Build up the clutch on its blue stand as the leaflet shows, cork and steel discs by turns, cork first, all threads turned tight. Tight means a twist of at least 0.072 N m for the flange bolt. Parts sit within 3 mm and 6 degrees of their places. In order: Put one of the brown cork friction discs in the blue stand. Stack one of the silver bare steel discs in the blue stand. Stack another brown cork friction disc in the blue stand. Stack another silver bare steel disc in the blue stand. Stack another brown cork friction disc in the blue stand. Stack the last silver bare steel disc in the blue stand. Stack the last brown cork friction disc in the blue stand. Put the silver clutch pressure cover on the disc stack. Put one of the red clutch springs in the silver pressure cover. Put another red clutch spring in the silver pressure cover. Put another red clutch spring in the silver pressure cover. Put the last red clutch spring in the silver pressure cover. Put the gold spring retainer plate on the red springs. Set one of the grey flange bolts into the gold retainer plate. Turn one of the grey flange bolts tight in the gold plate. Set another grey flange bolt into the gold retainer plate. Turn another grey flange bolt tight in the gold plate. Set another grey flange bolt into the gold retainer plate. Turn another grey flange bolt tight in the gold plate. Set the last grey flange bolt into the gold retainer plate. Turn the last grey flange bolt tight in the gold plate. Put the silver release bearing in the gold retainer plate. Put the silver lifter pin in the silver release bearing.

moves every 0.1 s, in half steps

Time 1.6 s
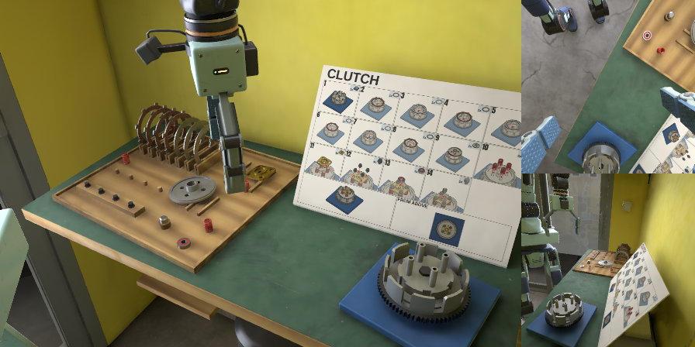C533 R485585394500600500478500598138e415475358

hold
B501500504
B502499514
B504497527
B505496540
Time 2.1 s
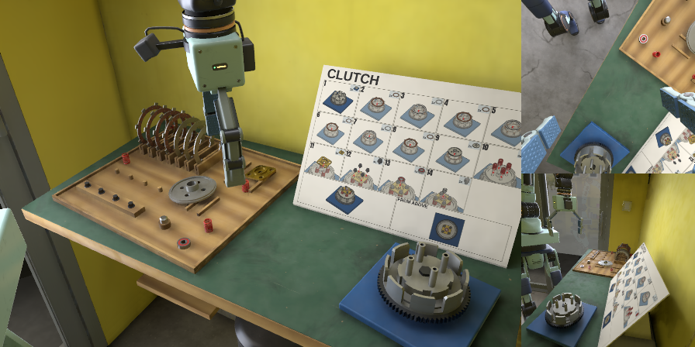C533 R484585399500600500473500596138e416475359

B507496551
B509495560
B510494567
B510494571
B510494573
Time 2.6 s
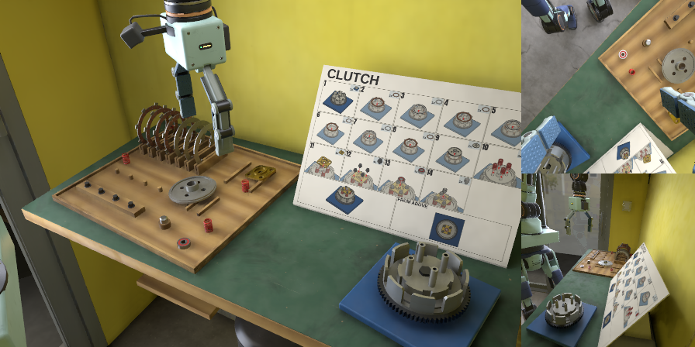C533 R473585419500600500450500587138e418475364

B510494574
B510494571
B509495563
B508496554
B506497544
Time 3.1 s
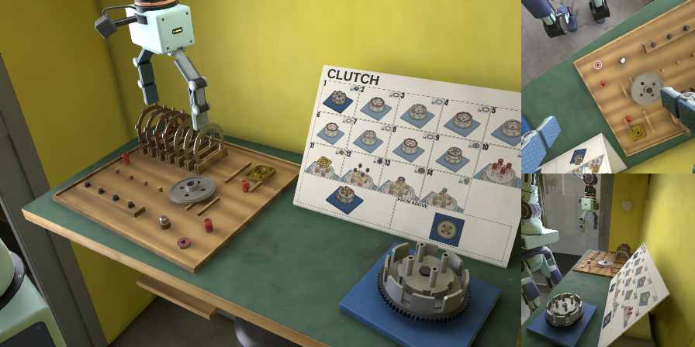C533 R459585437500600500431500572138e418475369

B504497532
B503498519
B501499507
hold
hold
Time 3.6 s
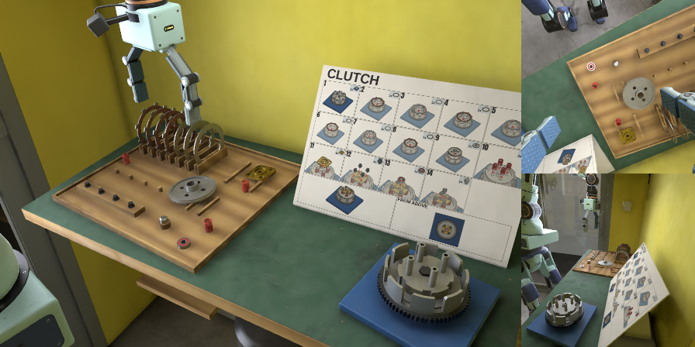C533 R455585439500600500427500568138e418475371

hold
hold
R500504506501494498496
R498506514503488497500
R497512526506476495500
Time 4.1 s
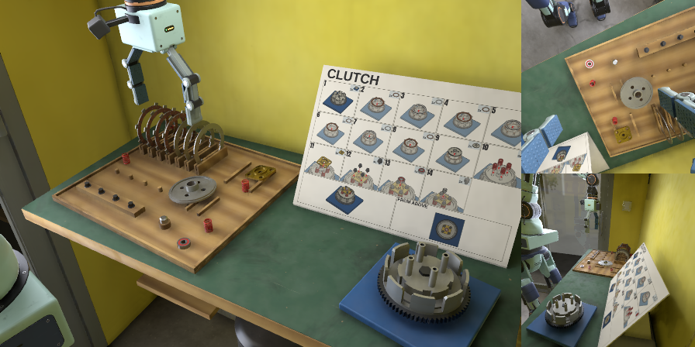C533 R455586442501600502423500563134e418475371

R498520535509466492500
R497524545511458491500
R496526551512452489500
R497526553514450487500
R496528555514450487500
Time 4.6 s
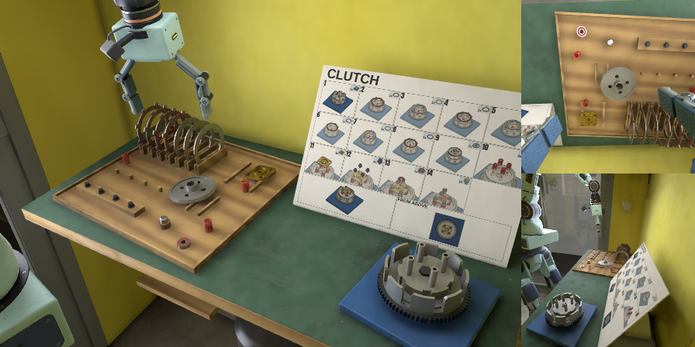C533 R454593455508599514403504525134e420477376

R496528555514450487500
R495528553514452489500
R495526553514452489500
R497526553514450487500
R496528555514448487500
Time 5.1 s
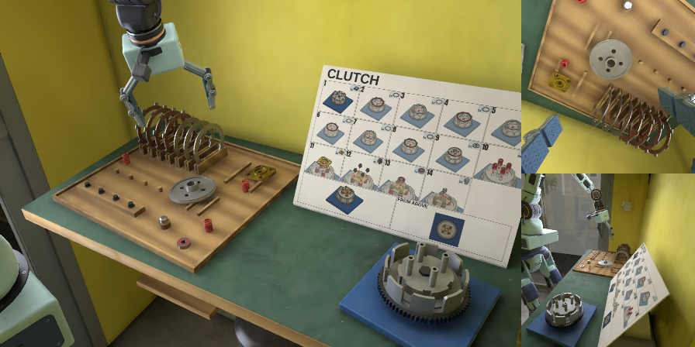C533 R453601470508595530403515478134e425480382

R495528553514450489500
R495526553514452489500
R495526555515450490500
R495528553514450489500
R495528553514450489500
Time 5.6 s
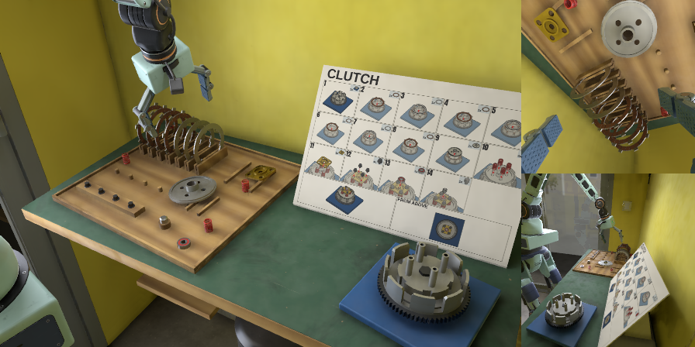C533 R451608484500590543426529439134e437486389

R490528555514456489500
R484528554511462491500
R469530556508472494500
R461530555505482497500
R456528550502492499500
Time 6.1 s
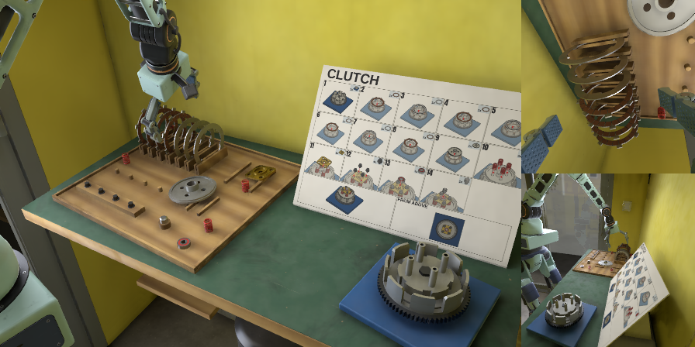C533 R444617500492587548447537424134e447497398

R459524542
R468516530
R480508517
R492504506
R498502501
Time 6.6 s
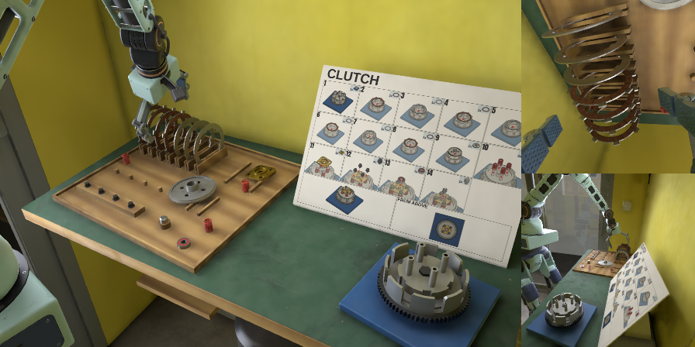C533 R438620505493587548447538424134e442500406

hold
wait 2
R503506503
R509516505
R516530509
R521538512
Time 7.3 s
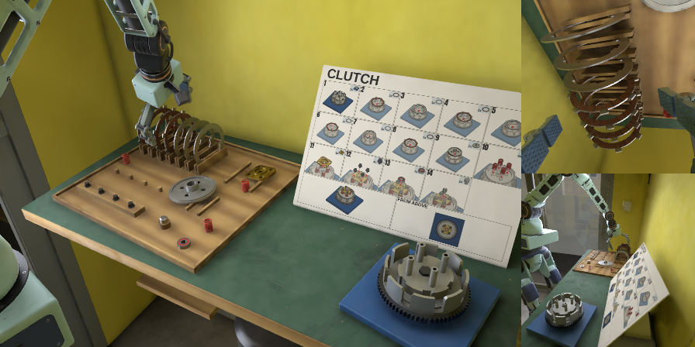C533 R440623506492587548447538424134e444503408

R523540515
R519538514
R513534512
R507528510
R502520507
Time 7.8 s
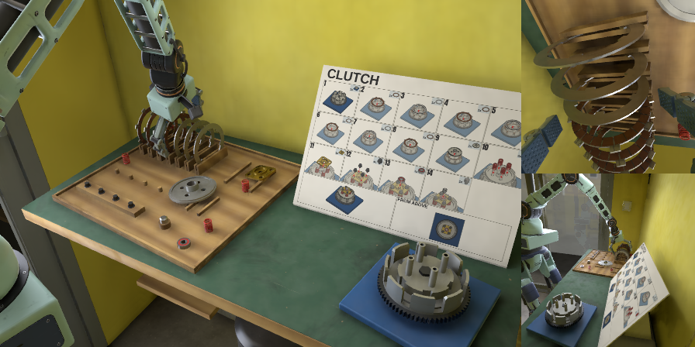C533 R444633510492587548447538424134e448511413

R501512504
R501504502
hold
R501500498500502500484
hold
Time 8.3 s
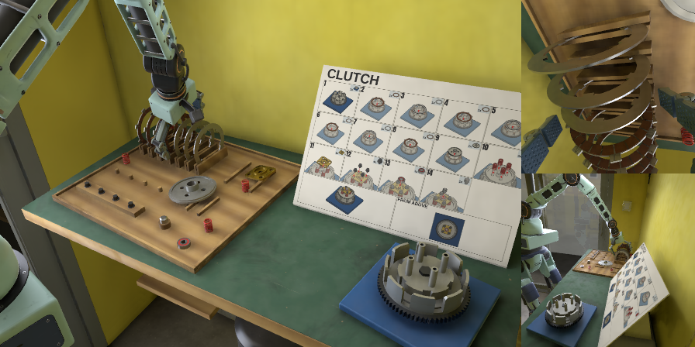C533 R445635510493587549447538424134e448512414

R500500500
hold
hold
hold
R500500500500500500496
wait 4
R500492500
R499480498
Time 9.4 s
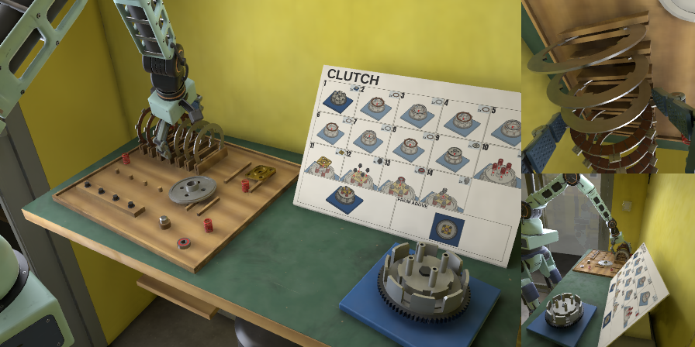C533 R444634510493587549447538424122e448512414

R495462494
R494448492
R491430487497500497500
R490418485492502493500
R492414483485504487500
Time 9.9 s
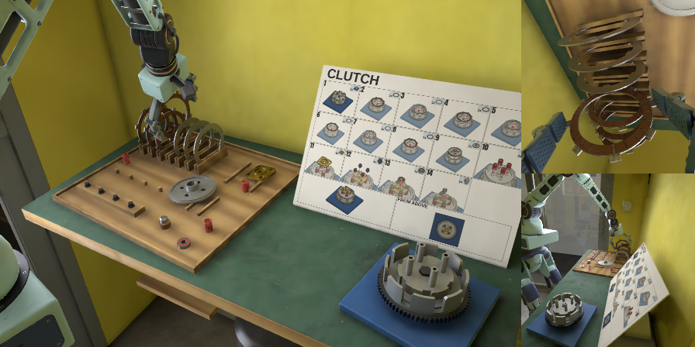C533 R443618508495588547447537424122e442501407

R500416479478506483500
R514428467475508480500
R530448455475510478500
R552474442477508479500
R568496430476508481500
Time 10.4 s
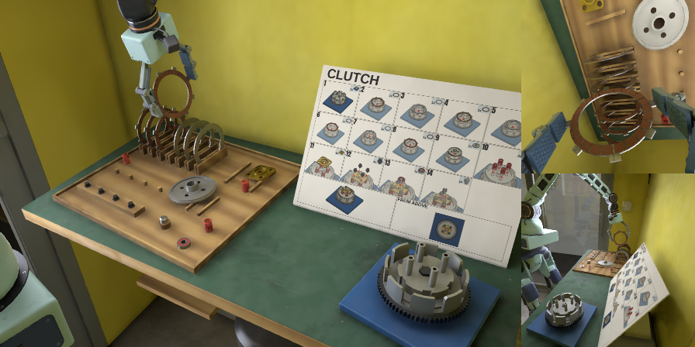C533 R449602497514595527448531420122e427492403

R574508424476508481500
R577510422478508481500
R579510421478508481500
R577510422476508481500
R576510424476506481500e491502508
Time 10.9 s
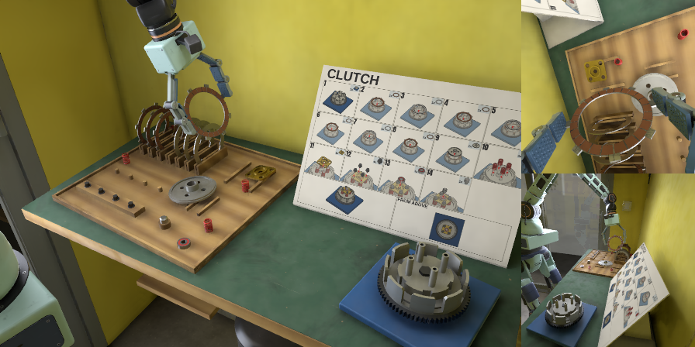C533 R470604476532595506447523419122e427490401

R577512422478506481500
R577510422478508481500
R577510422478508481500
R574510424478508481500
R577508422476508481500
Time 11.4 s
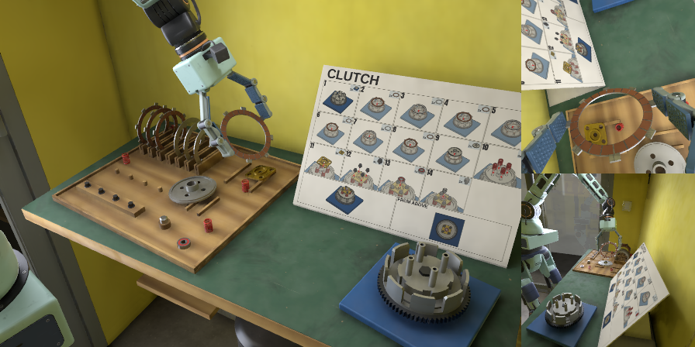C533 R491607455547587485445516418122e427492404

R577508422476506481500
R576510424478506481500
R575510422478508481500
R574508424478508481500
R574508424478506481500
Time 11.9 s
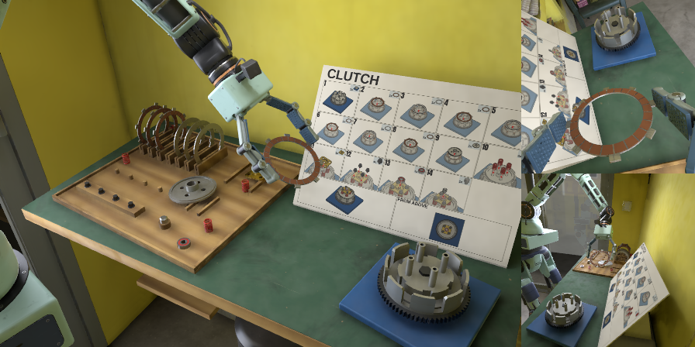C533 R512610433559572464441509420122e431498410

R576508424480506482500
R577510422481506480500
R576510424478506481500
R574508426478506481500
R574508426478506481500
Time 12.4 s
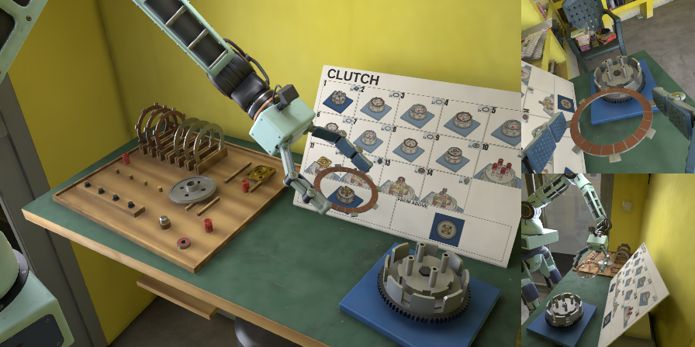C533 R534612412567552448437504422122e437510418

R574510426480506482500
R571514427482506484500
R569520428487504488500
R563526435492502491500
R552528444495500494500
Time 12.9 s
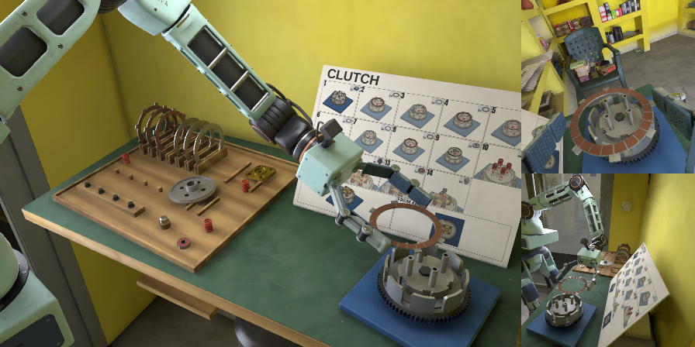C533 R553617392570534438433501426122e448526423

R540528457
R527522470
R516514480
R507506492
hold
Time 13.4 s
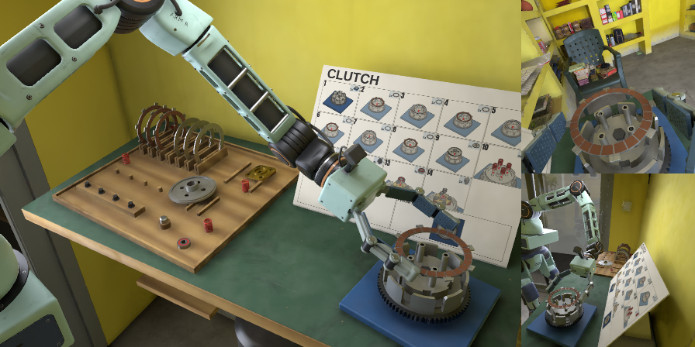C533 R560621385571533438434501425122e453532422

R500500500
hold
hold
R498506499
R498512499
R496520501
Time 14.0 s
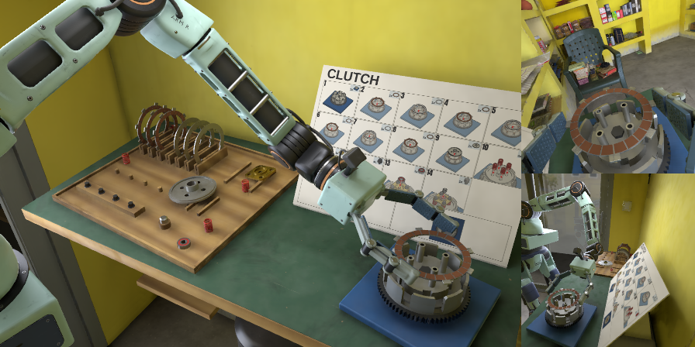C533 R560623385571533438434501425122e453533423

R494526500
R494526500
R498520501
R499514502
R500508500
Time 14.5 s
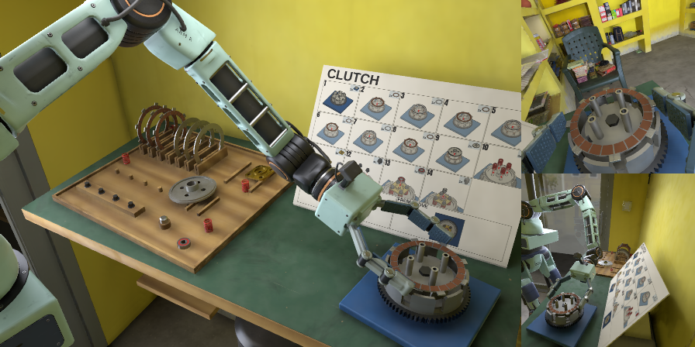C533 R559629385571533438434501425122e454537424

hold
hold
hold
R500500500499500502512
hold
hold
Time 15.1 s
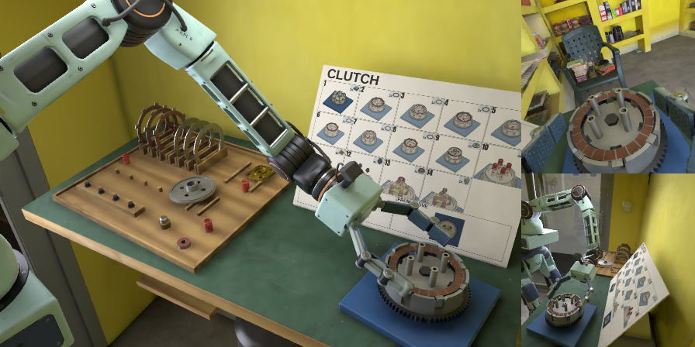C533 R559629385570534438434500425129e454537424

hold
hold
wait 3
R498492501
R494482505
R489468509502500501500
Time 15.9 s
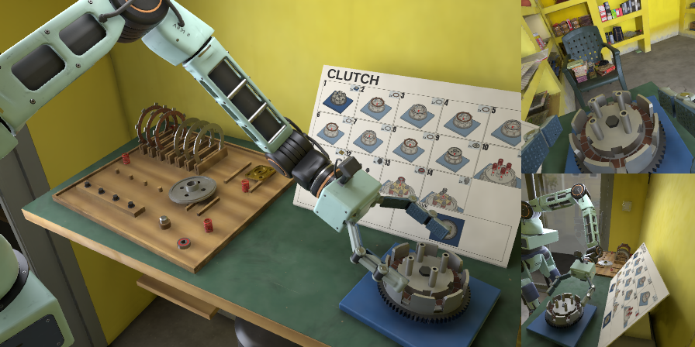C533 R558626386570534438434500425134e453536424

R482458518503500503487
R468458530507500510500
R454466545512498516500
R438476557517498522500
R426488568521500527500
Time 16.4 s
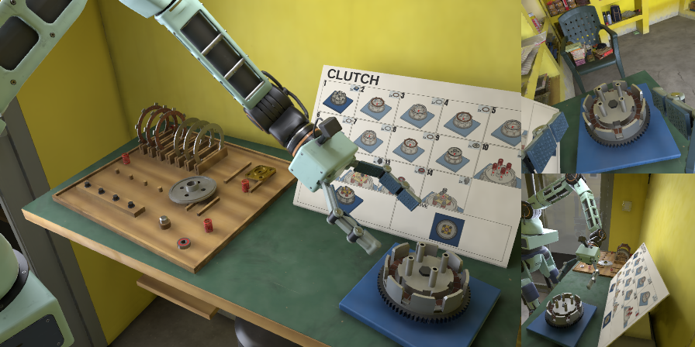C533 R545617397566550444435500424121e447517418

R423494571525500530500
R422496573524500532500
R422496573524500532500
R422496575524498532500
R422496575524498532500
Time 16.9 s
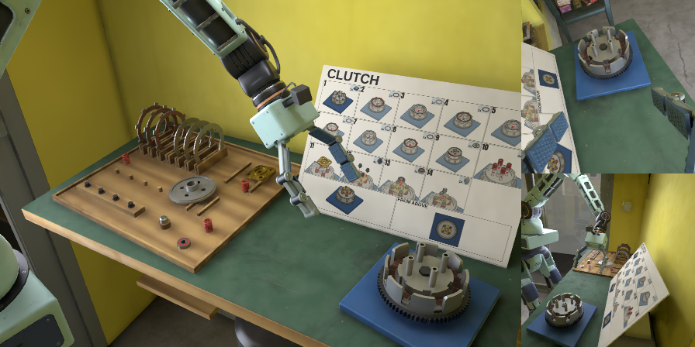C533 R524616417548578459437499422121e443501406

R421496577526500533500
R425496578526500533500
R430496582525498534500
R439496587523498534500
R444496592524500532500
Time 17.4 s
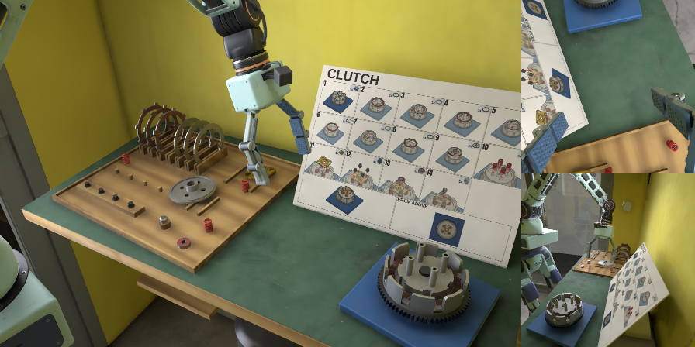C533 R505614440523595480439498421121e445495398

R445496595524500532500
R447494595526498533500
R449494596526498533500
R449496598526498533500
R447496597526498533500
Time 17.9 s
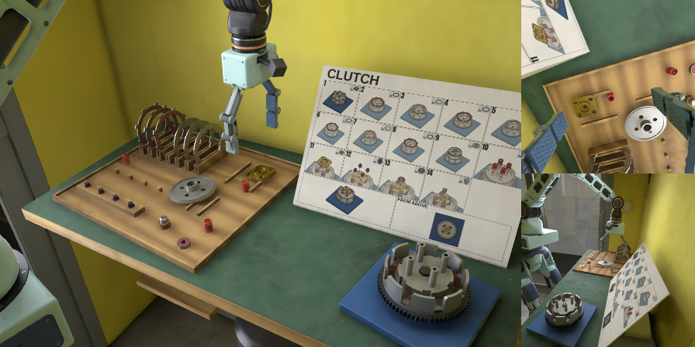C533 R490612466494600502441498419121e454501397

R447496595524498532500
R446498593523498530500
R446506584520500525500
R443514573516500517500
R440522564511500512500
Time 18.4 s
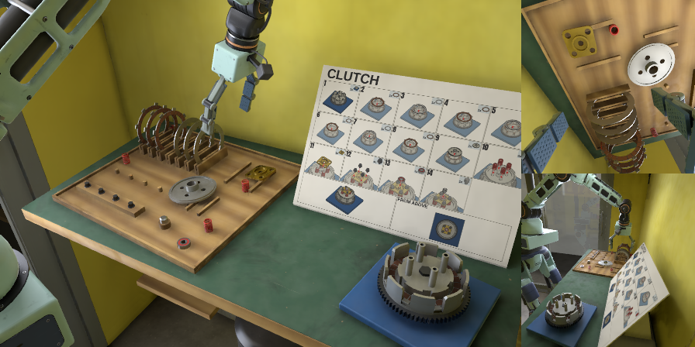C533 R474613489473595518443499418121e460510402

R443526552
R453524538
R466518525
R477512514502500501500
hold
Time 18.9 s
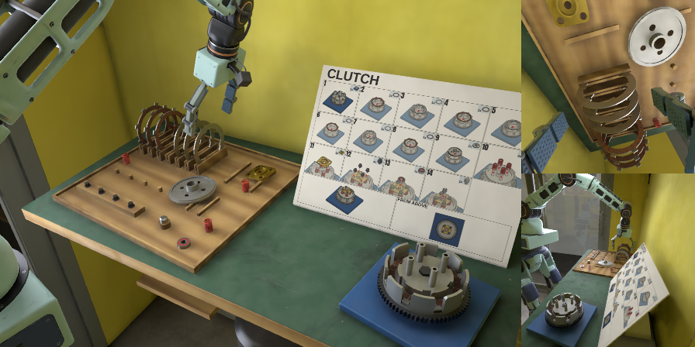C533 R464618496472594519443499418121e458514408

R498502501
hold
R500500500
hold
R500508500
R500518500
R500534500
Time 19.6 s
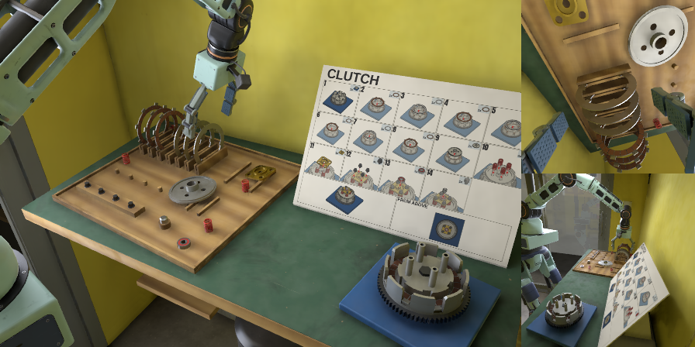C533 R464620496471594519443499418121e458515408

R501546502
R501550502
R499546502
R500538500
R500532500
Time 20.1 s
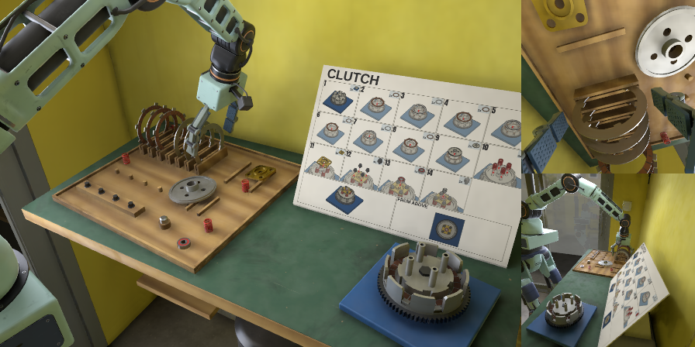C533 R464632497471594519443499418121e460522411

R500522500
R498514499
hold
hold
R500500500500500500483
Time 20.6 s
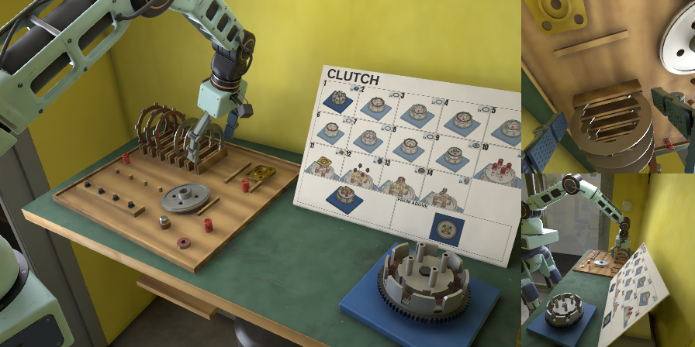C533 R464635497471594519443499418121e461523412

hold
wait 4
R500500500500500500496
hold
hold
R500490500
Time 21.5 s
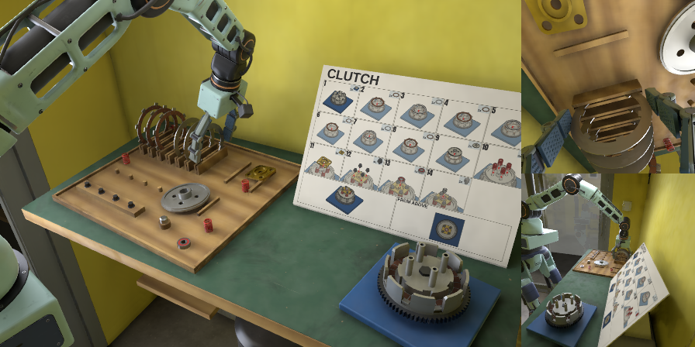C533 R464635497471594519443499418107e461523412

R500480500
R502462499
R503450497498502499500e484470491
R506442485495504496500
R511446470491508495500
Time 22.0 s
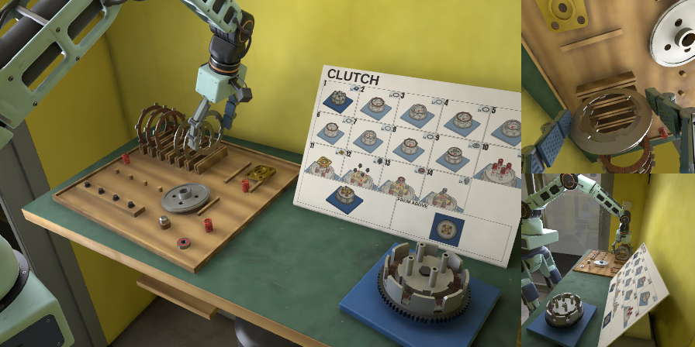C533 R465625495473594519441499419107e458517410

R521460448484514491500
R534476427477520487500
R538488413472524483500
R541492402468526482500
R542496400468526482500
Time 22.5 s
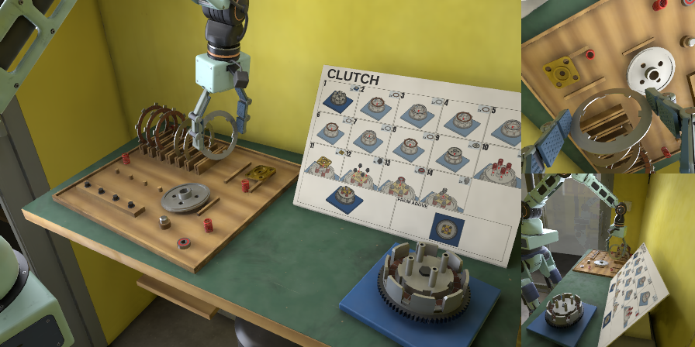C533 R474618475487599502426492433107e450505405

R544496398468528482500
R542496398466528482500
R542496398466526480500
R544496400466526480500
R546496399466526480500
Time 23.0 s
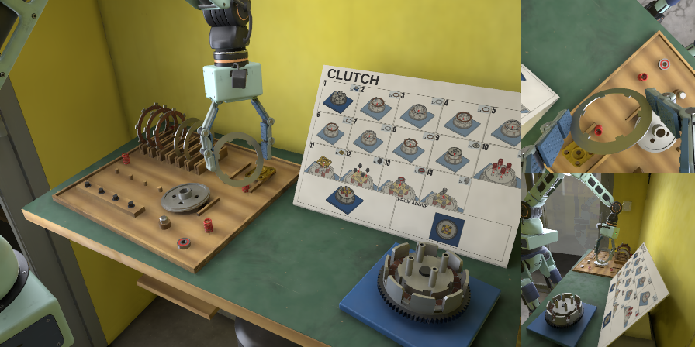C533 R486617448502597474410490457107e444500405

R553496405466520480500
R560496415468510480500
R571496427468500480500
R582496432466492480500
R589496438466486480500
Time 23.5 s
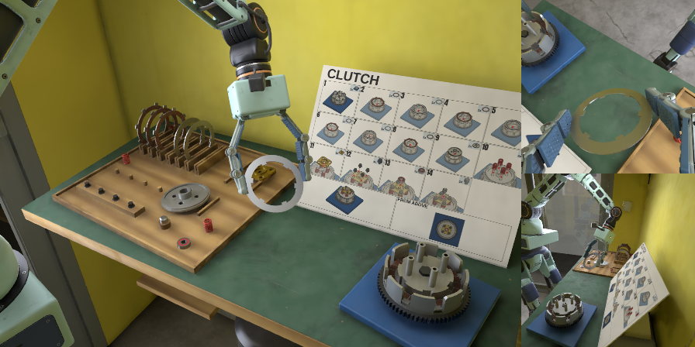C533 R501616427514585449406496467107e445505409

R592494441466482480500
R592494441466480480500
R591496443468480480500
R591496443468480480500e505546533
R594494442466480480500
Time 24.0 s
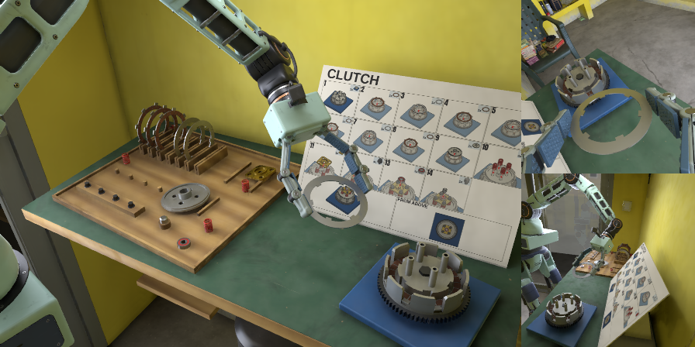C533 R529614409539559429412501452107e448517417

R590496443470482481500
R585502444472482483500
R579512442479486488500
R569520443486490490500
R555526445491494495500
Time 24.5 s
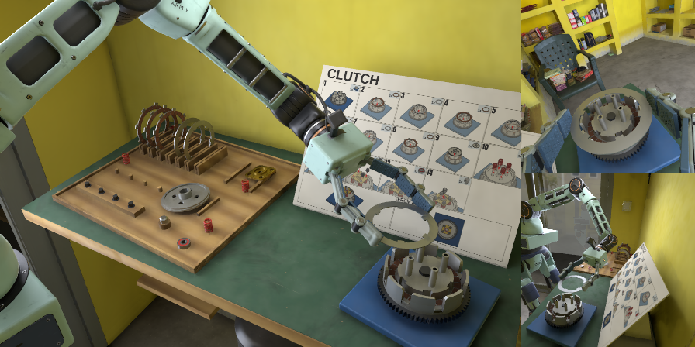C533 R551616393555536425419500441107e454530421

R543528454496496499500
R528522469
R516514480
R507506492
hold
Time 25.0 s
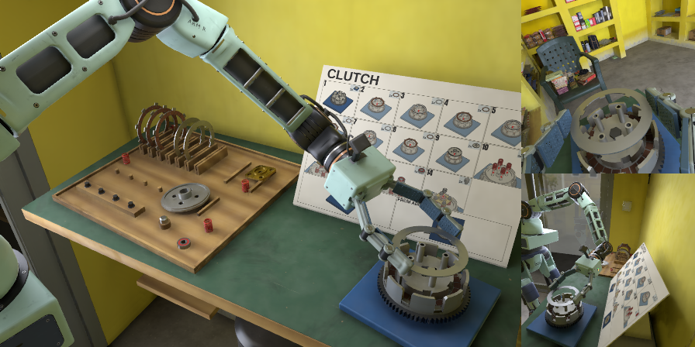C533 R558620385556534425420500440107e459535420

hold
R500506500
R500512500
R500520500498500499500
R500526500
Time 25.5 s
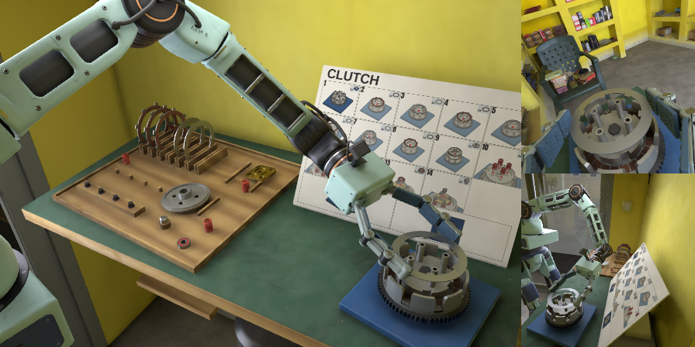C533 R558624385556534425420499440107e459537420

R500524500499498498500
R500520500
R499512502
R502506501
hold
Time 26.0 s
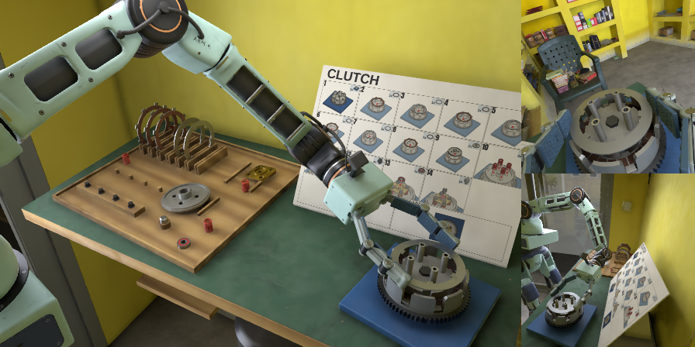C533 R558628385557533425421500439107e460541421

hold
hold
R500500500500502500514
hold
hold
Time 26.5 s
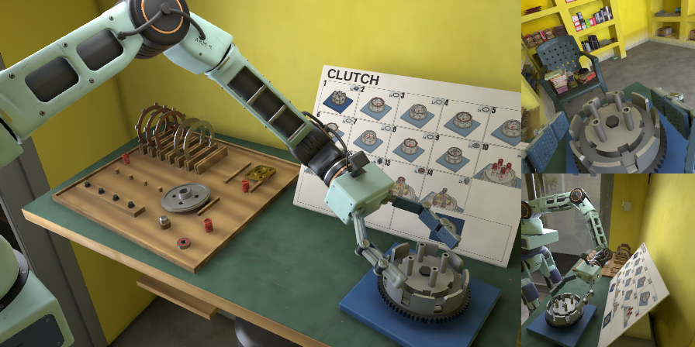C533 R559628385557533425420500440119e460541421

hold
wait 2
R498492501
R494480505
R490468512502498501500
R484460520503498503513
